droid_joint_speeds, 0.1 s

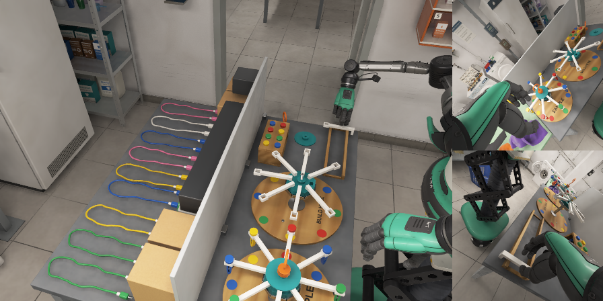R joints 113 92 -123 79 128 -86 -111, 337 -510 59, 1 0 -100, -1 100 0, 20, tips 15 29 125, 24 65 126, 6 65 125, -10 40 66, -22 39 60. L joints 105 103 -44 123 118 -100 10, 267 355 417, 0 0 -100, -94 35 0, 46, tips 15 -16 125, 21 -77 126, 4 -77 125, -12 -78 122, -28 -80 109. Torso joints 289. Base. Camera 451 790 1023, 22 -70 -68, -96 -29 -1

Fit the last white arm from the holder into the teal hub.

[-0.06, -0.05, -0.06, -0.04, 0.06, 0.09, -0.07, 0.79, 0.000, 0.000, 0.000, 0.000, 0.000, 0.000, 0.000, 0.000, 0.000, 0.000, 0.000, 0.000, 0.000, 0.000, 0.000, 0.00, 0.00, 0.00, 0.00, 0.00, 0.00, 0.00, 0.52, 0.000, 0.000, 0.000, 0.000, 0.000, 0.000, 0.000, 0.000, 0.000, 0.000, 0.000, 0.000, 0.000, 0.000, 0.000, 0.000, 0.000, 0.000, 0.00]
